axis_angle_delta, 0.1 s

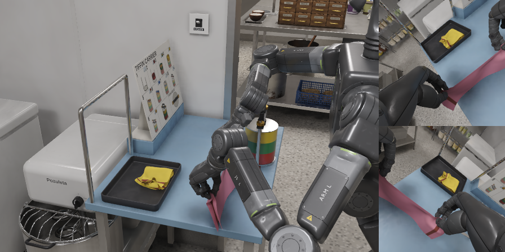R 374 -22 939, -15 9 -99, 98 11 -14, 0, tips 16 40 124, 24 52 125, 5 49 125, -10 43 56, -22 42 51. L 374 174 939, -22 -11 -97, -97 16 21, 0, tips 16 -41 123, 24 -54 125, 6 -52 124, -10 -43 56, -22 -42 51. Base. Camera 160 1109 1642, 26 -85 -45, -96 -29 0

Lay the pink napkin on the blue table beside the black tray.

right position: 1.3 0.0 -1.2; rotation: 0.06 1.00 -0.01 2.1; thumb: 0.0 1.2 -0.5; index: -0.3 -0.7 -0.2; middle: 0.1 -0.6 -0.3; ring: 0.0 0.0 0.0; little: 0.0 0.0 0.0
left position: 1.4 0.0 -1.2; rotation: 0.09 1.00 0.01 1.8; thumb: 0.1 -1.1 -0.4; index: -0.2 0.7 -0.3; middle: 0.0 0.4 -0.2; ring: 0.0 0.0 0.0; little: 0.0 0.0 0.0
base: 0.0 0.0 0.0
